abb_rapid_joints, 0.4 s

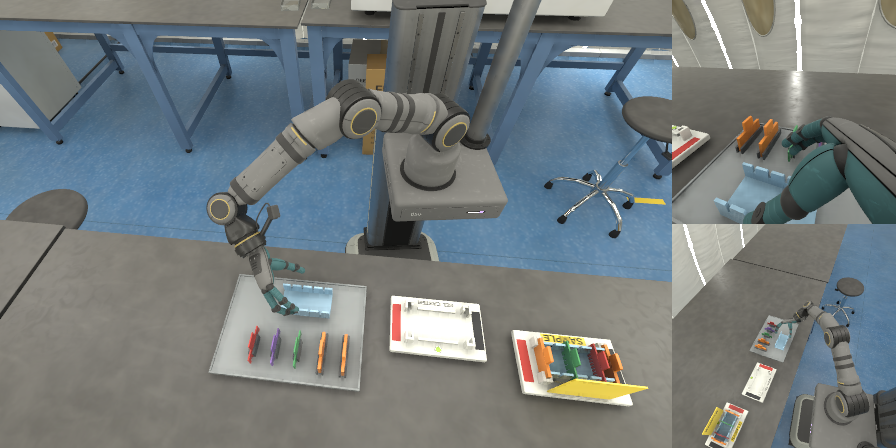R joints 65 57 1 64 55 81 -60, 411 -339 929, 10 72 -68, 99 -14 0, 76, tips 13 -5 104, 18 84 105, 3 84 105. Torso joints 541. Camera 723 -250 1576, -59 -1 -81, 2 100 -2
MoveAbsJ [64.9,56.8,1.3,63.9,55.2,81.0,-60.1], vmax, fine, tool0;
g_MoveTo 76.5;
Set_thumb [12.9,-5.1,104.3];
Set_index [17.7,83.8,105.2];
Set_middle [3.5,84.1,105.2];
Set_torso [541.3];

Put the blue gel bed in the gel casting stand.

MoveAbsJ [64.6,60.1,2.0,66.9,55.9,76.8,-64.8], vmax, fine, tool0;
Set_thumb [12.6,-5.4,104.3];
Set_index [17.8,84.1,105.2];
Set_middle [3.4,83.9,105.2];
